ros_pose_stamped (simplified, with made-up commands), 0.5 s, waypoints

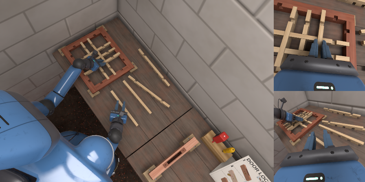R 426 -179 146, 90 23 -37, 25 -97 0, 28. L 674 61 42, 61 -37 -70, -52 -86 0, 15. Base. Camera 46 -312 1482, 35 5 -94, 37 -92 9
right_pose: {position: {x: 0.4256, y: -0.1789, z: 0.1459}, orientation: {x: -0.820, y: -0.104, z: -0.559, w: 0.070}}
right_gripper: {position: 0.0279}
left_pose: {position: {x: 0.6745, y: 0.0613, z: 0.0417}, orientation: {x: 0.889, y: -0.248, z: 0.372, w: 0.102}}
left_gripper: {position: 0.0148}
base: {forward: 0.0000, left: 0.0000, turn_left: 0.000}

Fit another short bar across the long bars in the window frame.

right_pose: {position: {x: 0.4256, y: -0.1789, z: 0.1458}, orientation: {x: -0.820, y: -0.104, z: -0.559, w: 0.070}}
left_pose: {position: {x: 0.6736, y: 0.0619, z: 0.0312}, orientation: {x: 0.890, y: -0.248, z: 0.368, w: 0.104}}
left_gripper: {position: 0.0000}
